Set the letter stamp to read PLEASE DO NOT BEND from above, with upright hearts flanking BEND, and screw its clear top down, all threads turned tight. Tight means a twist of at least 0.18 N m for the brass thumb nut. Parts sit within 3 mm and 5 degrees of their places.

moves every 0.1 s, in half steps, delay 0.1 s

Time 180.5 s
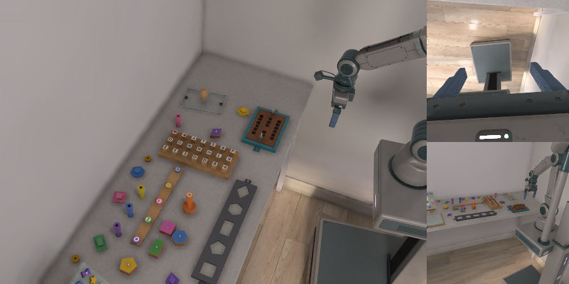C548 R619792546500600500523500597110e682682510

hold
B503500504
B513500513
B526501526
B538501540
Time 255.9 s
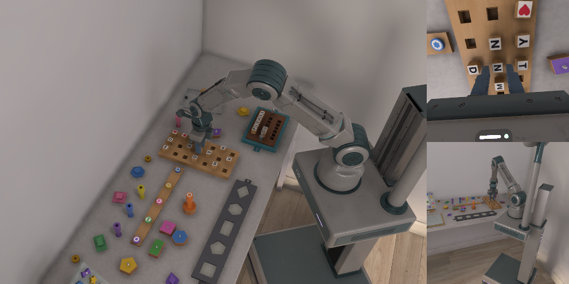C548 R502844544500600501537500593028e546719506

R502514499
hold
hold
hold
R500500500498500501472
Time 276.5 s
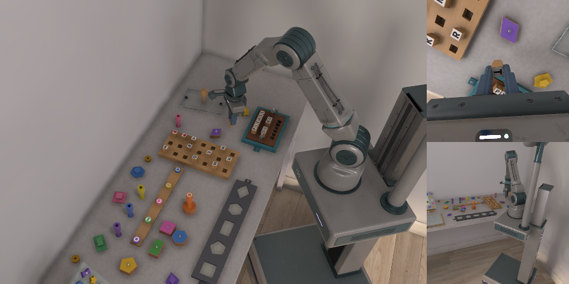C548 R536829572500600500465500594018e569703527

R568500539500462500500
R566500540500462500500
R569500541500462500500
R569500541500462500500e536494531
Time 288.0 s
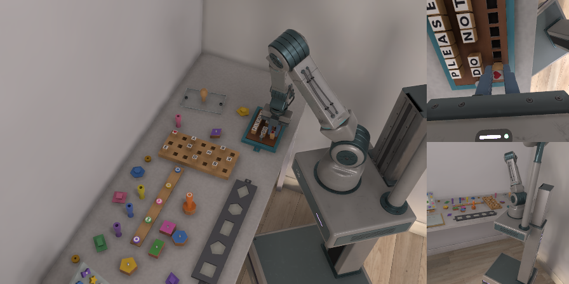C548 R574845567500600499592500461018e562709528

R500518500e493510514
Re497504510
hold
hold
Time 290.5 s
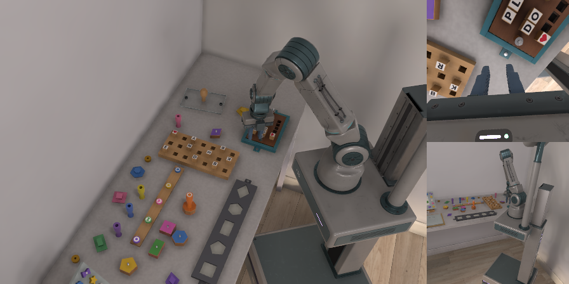C548 R551834551500600500596500528028e565701506

R446500464500462500500
R445500462498462501500
R445500462498462501500
R447500461500460500500e489508472
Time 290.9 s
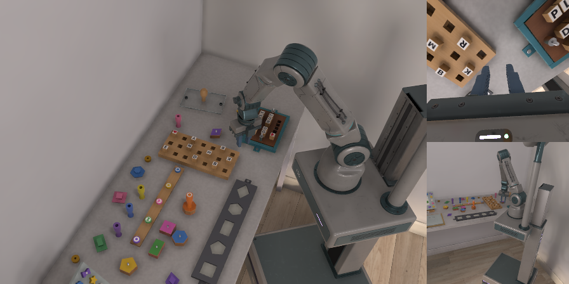C548 R540834543500600500585500553028e563702501

R447500461500462500500
R445500462500462500500
R446502464500462500500
R445504462500462500500
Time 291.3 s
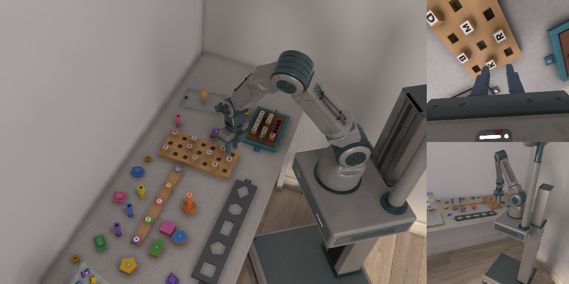C548 R528834535500600500566500575028e561704496

R448512463500462500500
R452522468499462503500
R468526479499468503500
R485526489500478500500
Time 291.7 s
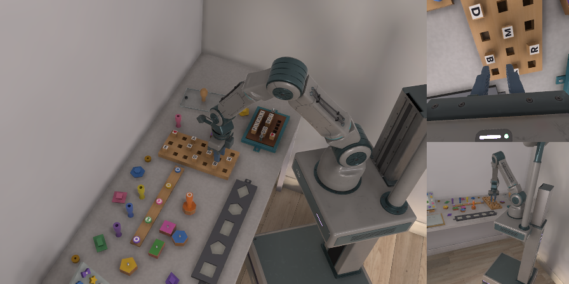C548 R518837527500600500543500590028e556707495

R496518495500488500500
hold
hold
hold
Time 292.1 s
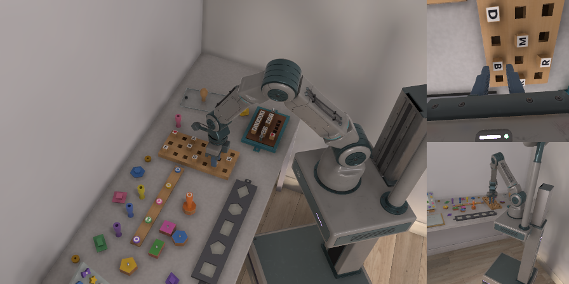C548 R517840527500600500536500593028e555709495

R502512499
R502524499500498500500
R503528501
R501522502
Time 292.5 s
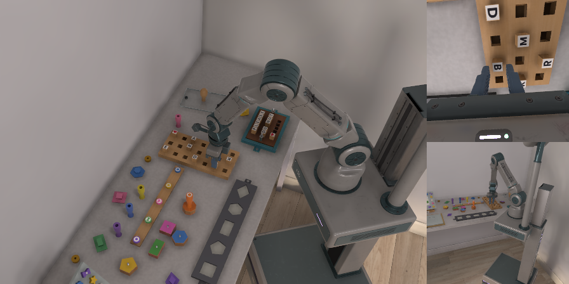C548 R517843527500600500535500594028e553711497

R500514500
hold
R500500500
hold
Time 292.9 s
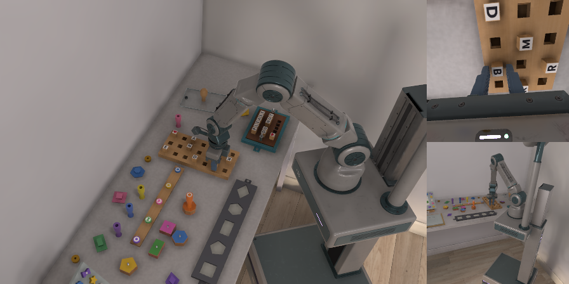C548 R517846527500600500535500594028e552712497

R500500500500500500472
hold
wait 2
R500498500
R500488500
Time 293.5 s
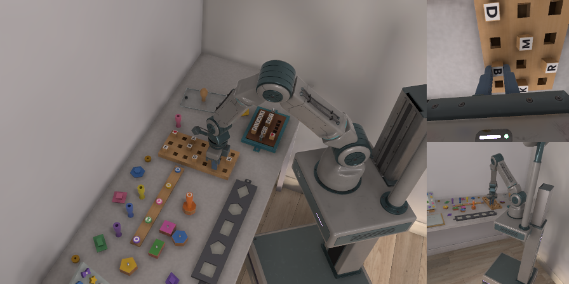C548 R517846527500600500535500594018e552712497

R500476500500498500500
R500454500500488500500
R503440501500478500500
R516438513500470500500
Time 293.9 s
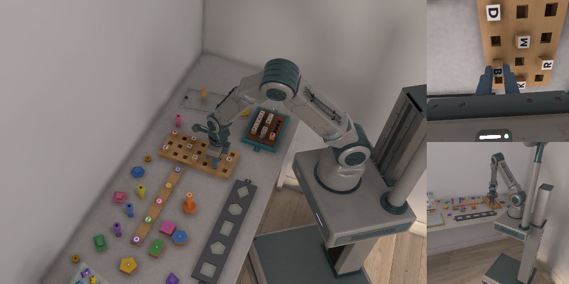C548 R517839527499600500530500595018e557706496

R534450525499466498500e544464512
R547468537499464498500e538470523
R554484543500462500500
R558494546500462500500
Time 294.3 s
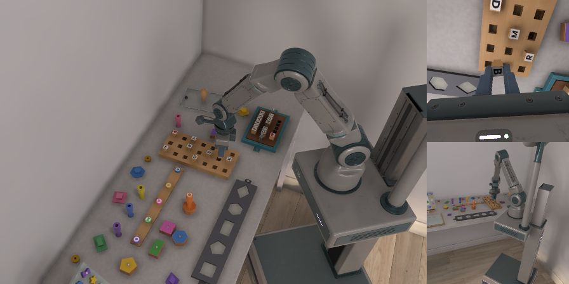C548 R525830532500600500505500600018e566700501

R559500545499462498500
R559500545499462498500
R559500545500462500500
R559500545500464500500
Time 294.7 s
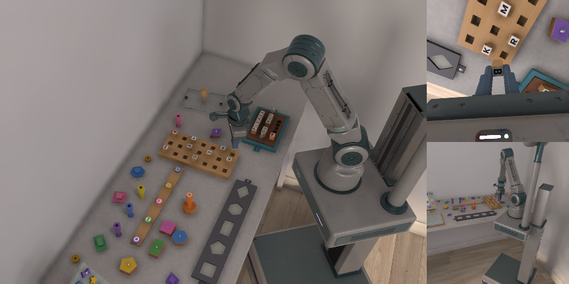C548 R537829542500600500477500597018e572696511

R559500545500464500500
R558500546500462500500
R559500545500462500500
R559500545502462499500
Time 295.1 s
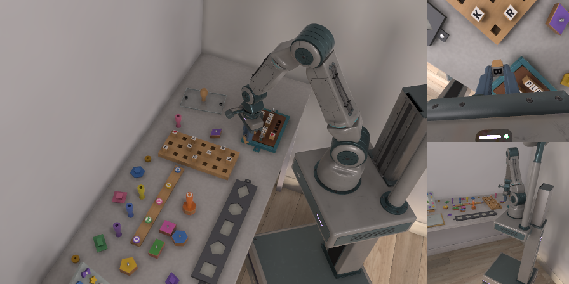C548 R549829551500600500451500587018e579694520

R559500545502462499500
R558500546500462500500
R558500546499462498500
R559502545500462500500
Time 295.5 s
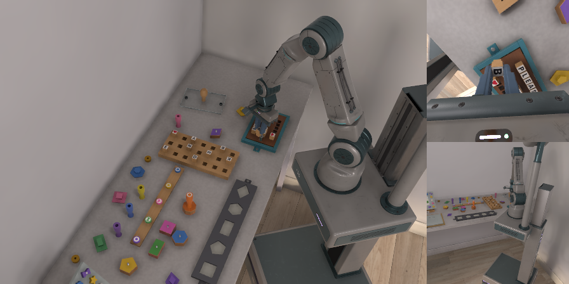C548 R562829561500600500429500571018e586693527

R559506545500464500500
R554516543500464500500
R545528536500466500500
R528530521500474500500
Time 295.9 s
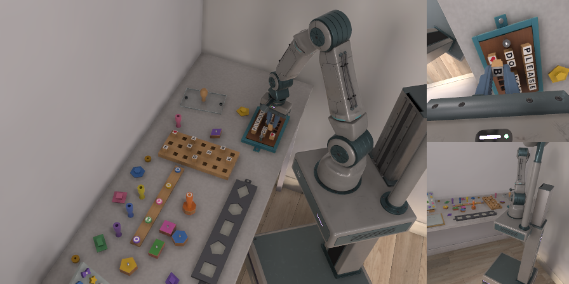C548 R575833571500600500412500547018e592695537

R512526508500482500500
R501516502500490500500
hold
hold
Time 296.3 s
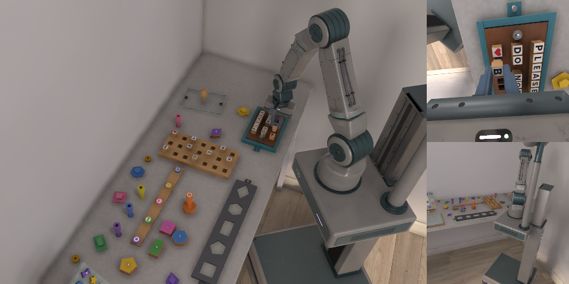C548 R576837572500600500408500539018e592697541

hold
R500508500
R502518499
R501528502500498500500
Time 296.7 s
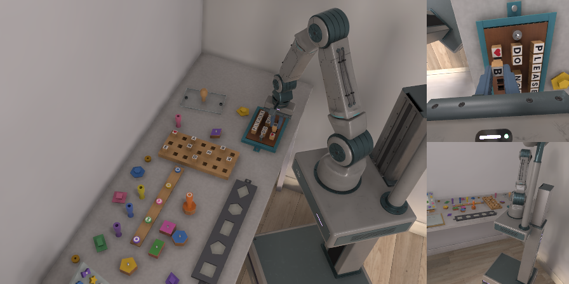C548 R576838572500600500408500539018e591698543

R501532502
R501530502
R502524499
R501520497
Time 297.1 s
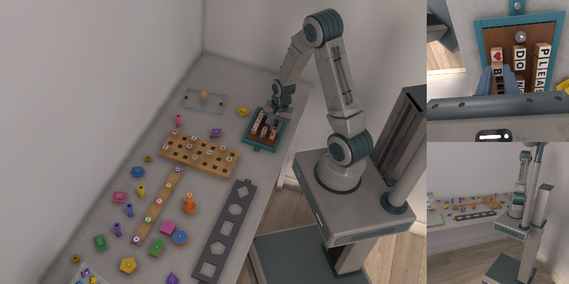C548 R577844572500600500407500538018e589702548

R499516498
R500510500
hold
hold
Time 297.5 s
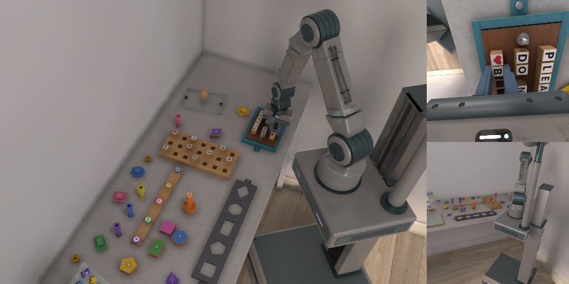C548 R576846572500600500408500538018e588704550

R500500500
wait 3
R500500500500500500510
hold
hold
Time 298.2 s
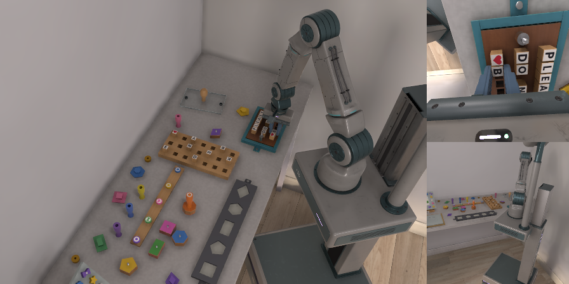C548 R576846572500600500408500538028e588704550

hold
R500496500
R500486500
R496470500500504500500
R485448495500514500500
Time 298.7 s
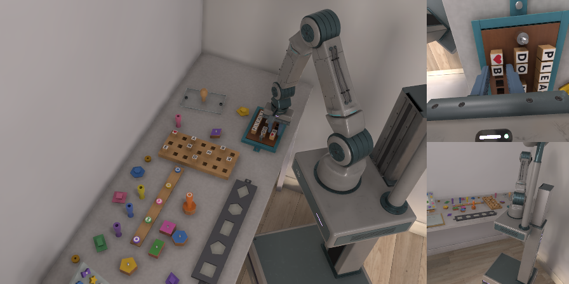C548 R576844572500600500408500538028e589702547

R463440489500524500500
R432454482502534499500
R411476478500538500500
R400490476500538500500
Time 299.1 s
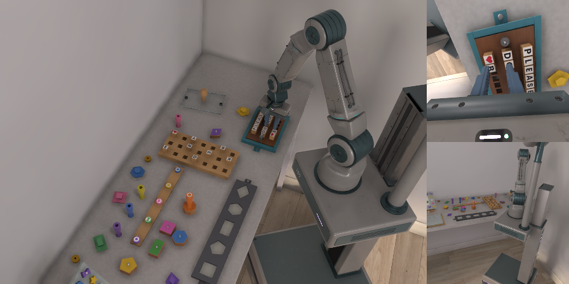C548 R566834570500600500417500556028e585697535

R400498476500538500500
R399500475500538500500
R401500474500540500500
R401500474500540500500
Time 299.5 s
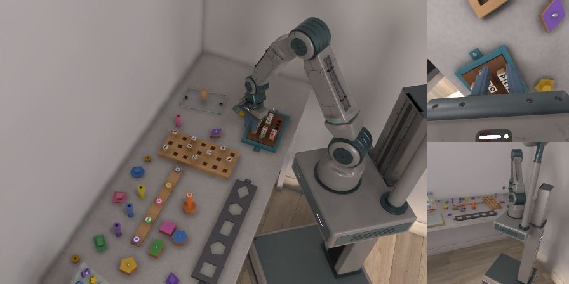C548 R545833564500600500436500576028e572701527

R401500474500538500500e439528458
R399502475500538500500
R399502475501540502500
R401500476501540502500
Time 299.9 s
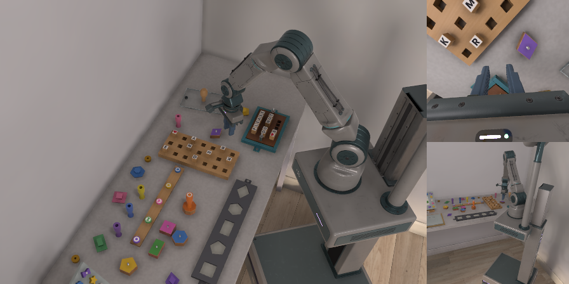C548 R521834558500600500464500593028e560707519

R401500476500538500500
R399500475500538500500
R399500475500538500500
R401500476501540502500
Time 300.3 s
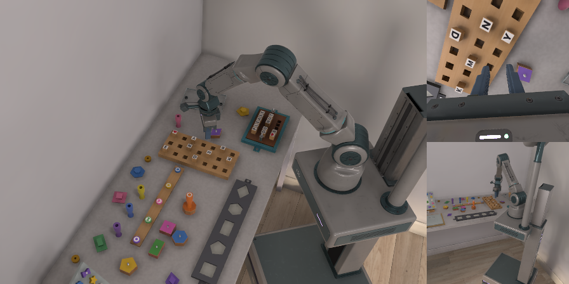C548 R502834554500600500487500599028e549716512

R401500476503540501500
R401502474501538502500
R403508475500536500500
R414518479500536500500e457570481
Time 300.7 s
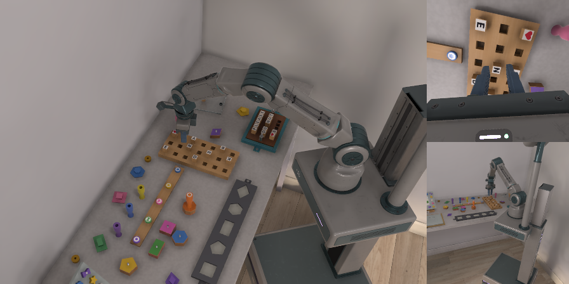C548 R481834548500600500516500599028e540728507

R432526482501530502500
R463528489501520502500
R488524498501512502500
hold
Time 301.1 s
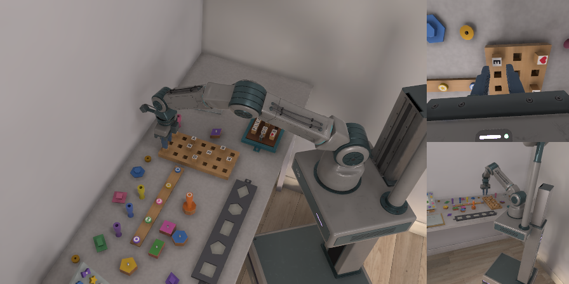C548 R470839545501600500534500594028e534738505

hold
hold
hold
R500512500500504500500
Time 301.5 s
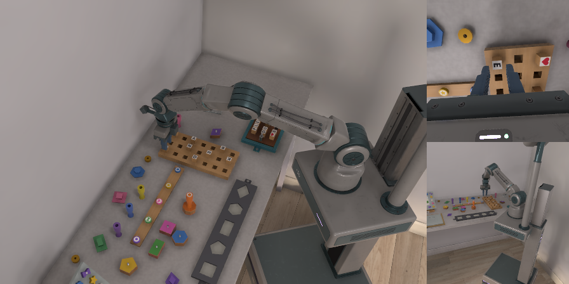C548 R470840545500600500535500594028e535738505

R499524498
R497530499500504500500
R498524501
R500514500
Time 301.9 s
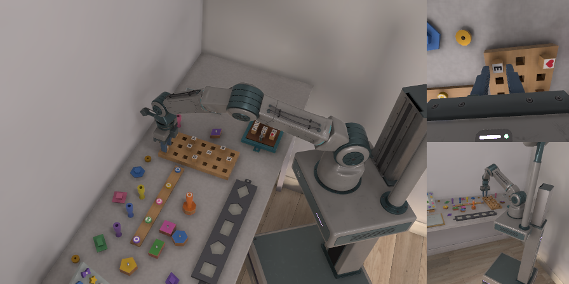C548 R469845545500600500538500592028e533741505

R500504500
hold
hold
R500500500500500500472
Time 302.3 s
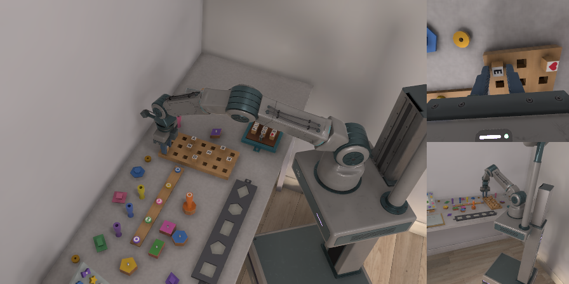C548 R469846545500600500538500592028e533742505

hold
hold
hold
R500492500
R500480500
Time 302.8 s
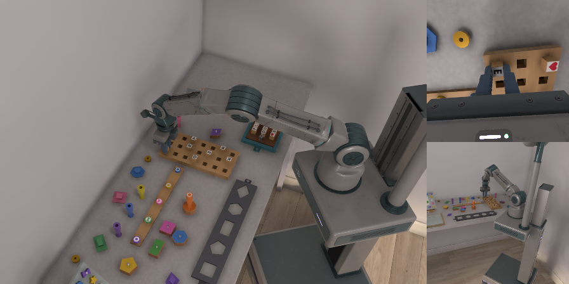C548 R469845545500600500538500592018e533741505

R501458502500494500500
R503434501499484498500
R525430509499472498500
R561444518500466500500
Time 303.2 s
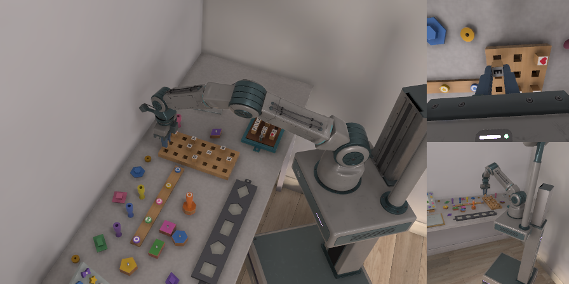C548 R473832546500600500524500597018e537733505

R591466527498462501500
R605484530497460499500e548430517
R606498532499460498500
R605502530502460499500
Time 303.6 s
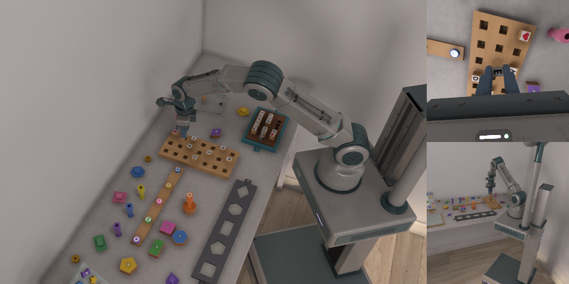C548 R492829552500600500499500600018e547718509

R605500530500460500500
R608498531499460498500
R606498532499460498500
R605500530500460500500
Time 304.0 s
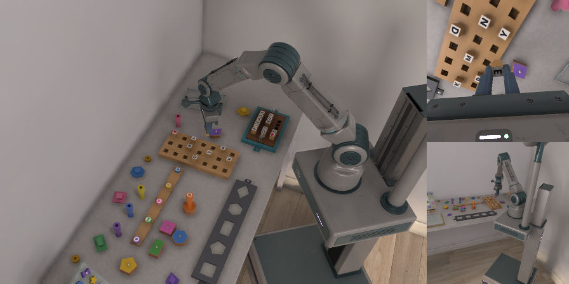C548 R514829558500600500470500595018e558708516

R605500530500462500500
R606500532499460498500
R605500530499460498500
R605500530500460500500e554476532
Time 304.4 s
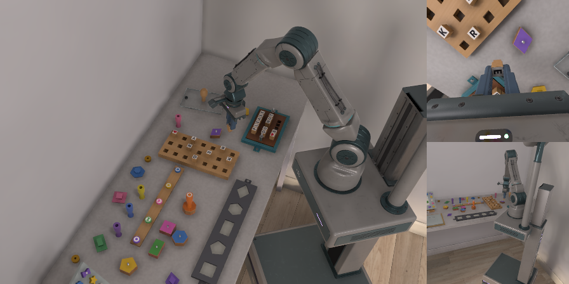C548 R539830566500600500441500581018e570701525

R605498530500460500500
R606498532499460498500
R606500532499462498500
R606502532500462500500
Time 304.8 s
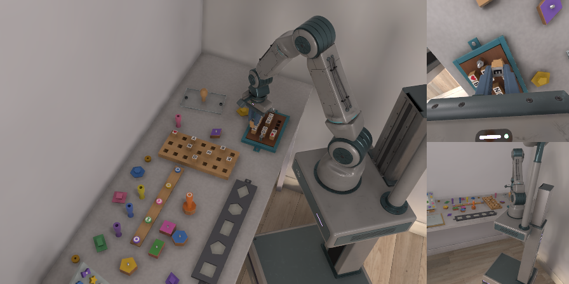C548 R562829572500600500421500561018e583696532

R600508528500462500500
R588520524500464500500
R561530518500472500500
R532532509500480500500
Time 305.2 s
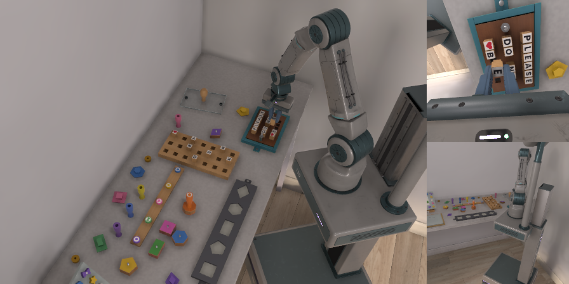C548 R577833577500600500409500543018e593696540

R512524502
R502510499500496500500
hold
hold
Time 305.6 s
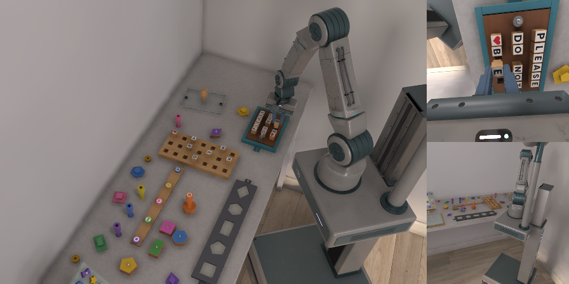C548 R579836577500600500407500538018e593698543

R498508501
R498520501
R500530500
R500532500
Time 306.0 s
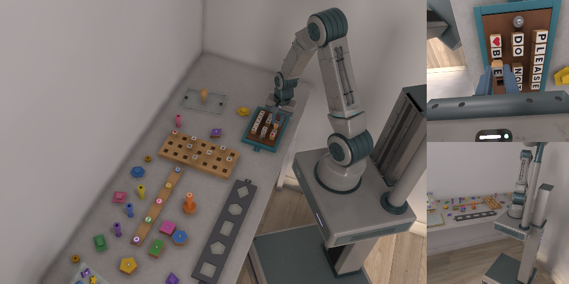C548 R578841577500600500408500538018e591700546

R500530500
R500524500500498500500
R500520500
R500516500
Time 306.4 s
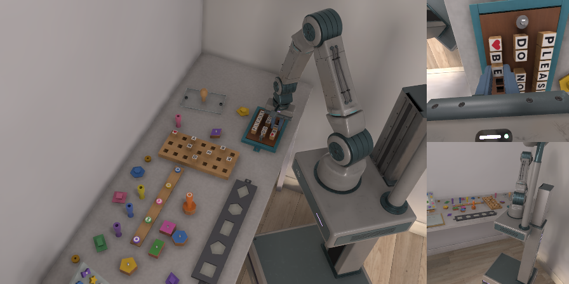C548 R578846577500600500407500537018e590704551

R500510500
hold
hold
R500500500
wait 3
R500500500500500500510
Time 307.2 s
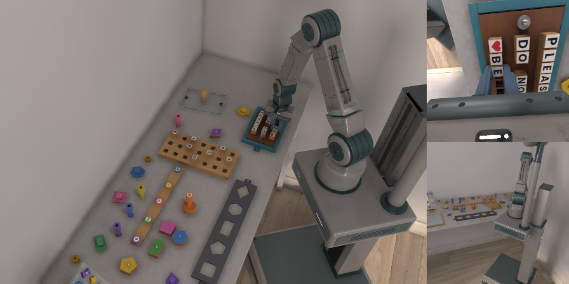C548 R578846577500600500407500537018e590704552

hold
hold
hold
R500496500
R500486500
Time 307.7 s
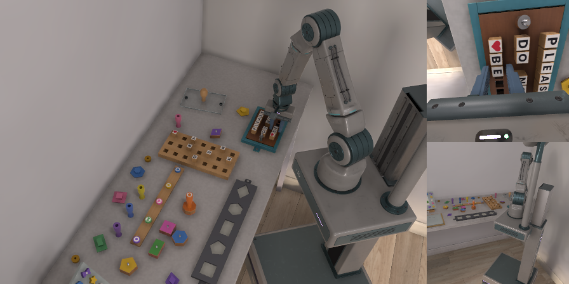C548 R578846577500600500407500537028e590704552

R497470497500506500500
R487450495502516499500
R472442490499526498500
R447454481499534498500
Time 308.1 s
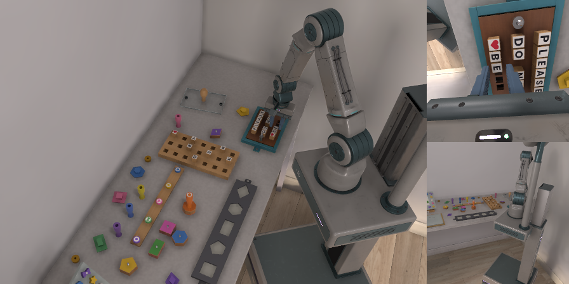C548 R577839576500600500410500544028e590698543

R430474477500538500500
R420490474500538500500
R420496472500538500500
R420500472500538500500
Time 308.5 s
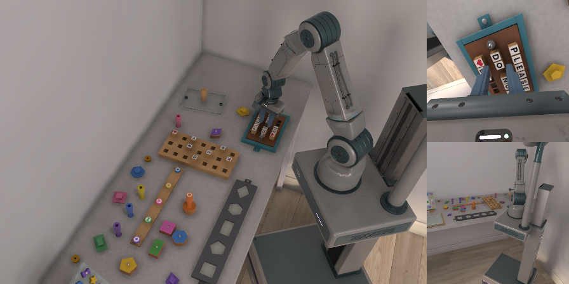C548 R562834571500600500426500567028e581698534

R420500472500538500500
R420500472500540500500
R420500472502540499500e448518457
R420500472502538499500e449520456
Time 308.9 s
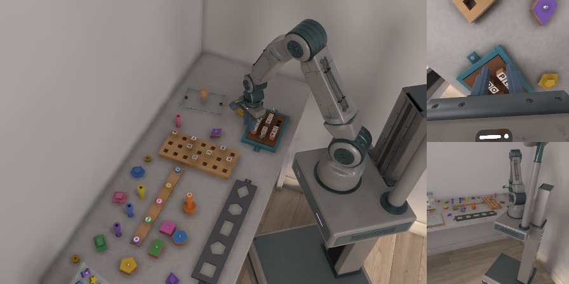C548 R545833566500600500448501585028e570701526

R420502472501538502500e453522459
R420500472501538502500e456522462
R420500472500538500500e456524462
R420500472500538500500e459526463
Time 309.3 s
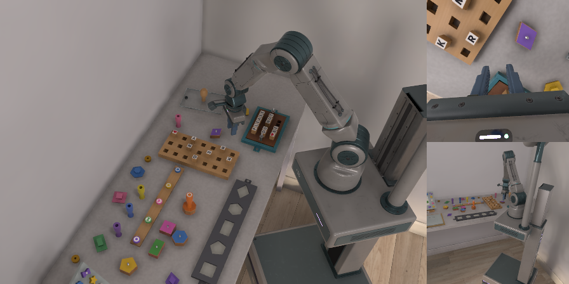C548 R528833560500600500473500596028e560706517

R420500472500538500500e461528462
R421500472501538502500e461530462
R421502472501538502500
R420502472500538500500
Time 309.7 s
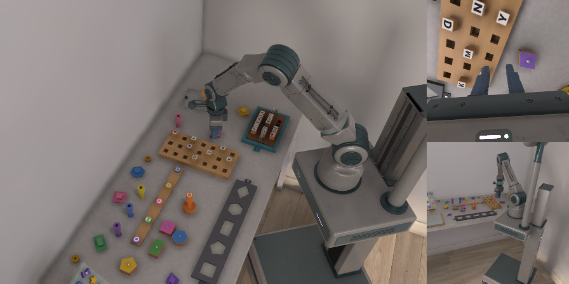C548 R511834554500600500501500600028e552713509

R423506475500538500500
R427518476500538500500
R442526480501532502500
R468530490501522502500
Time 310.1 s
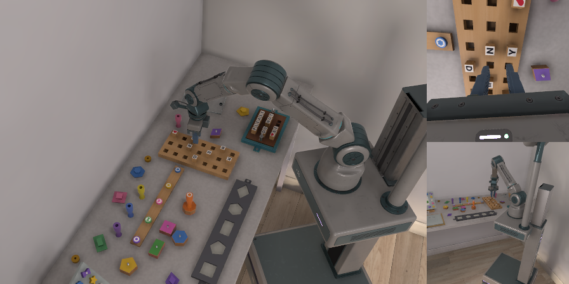C548 R495836548501600500528500596028e544722504

R490524497500514500500
hold
R500504500
hold
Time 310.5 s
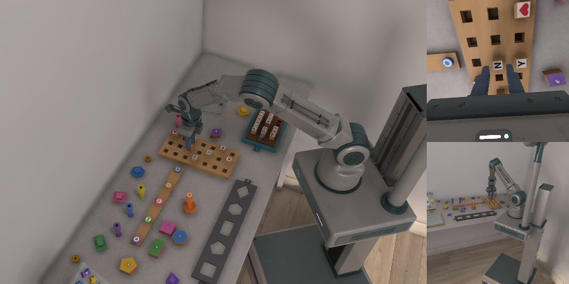C548 R492840548501600500537500593028e542725503

hold
R500510500
R500522500501498502500
R500528500
R500526500
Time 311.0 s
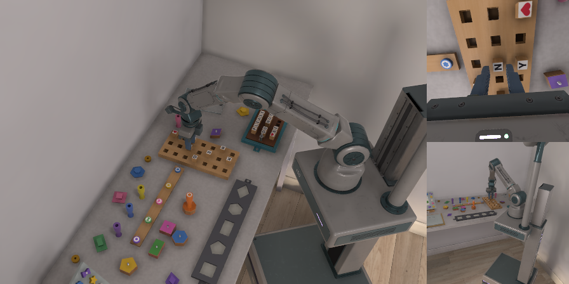C548 R492843548500600500536500593028e541726504

R502516499
hold
hold
hold
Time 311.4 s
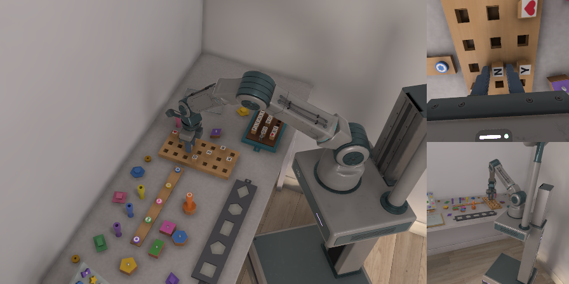C548 R492846548500600500536500593028e540727505

R500500500500500500472
hold
hold
hold
